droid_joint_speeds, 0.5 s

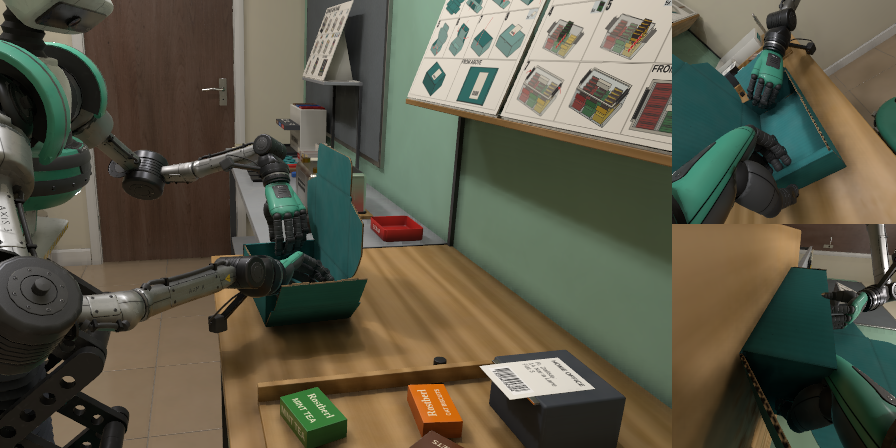R joints 28 53 -48 113 35 -17 -51, 531 -106 33, 84 4 -54, 2 100 9, 0, tips 13 41 123, 21 52 125, 5 53 125, -12 55 122, -27 53 109. L joints 40 35 -31 101 73 -83 -44, 482 117 64, 0 0 -100, -17 99 0, 25, tips 15 -27 124, 21 -67 125, 4 -67 125, -13 -68 121, -27 -69 109. Torso joints 217. Base. Camera 313 -1041 459, 24 93 -28, 97 -24 3

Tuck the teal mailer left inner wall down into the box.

[0.00, 0.00, 0.00, 0.00, 0.00, 0.00, 0.00, 1.00, -0.008, -0.053, 0.024, 0.003, 0.041, 0.019, -0.001, 0.018, 0.008, 0.000, 0.006, 0.002, -0.002, 0.003, 0.000, 0.00, 0.00, 0.00, 0.00, 0.00, 0.00, 0.00, 0.84, 0.000, -0.012, 0.000, 0.000, 0.008, 0.000, 0.000, 0.012, 0.000, 0.000, 0.012, 0.000, 0.000, 0.015, 0.000, 0.000, 0.000, 0.000, 0.000]
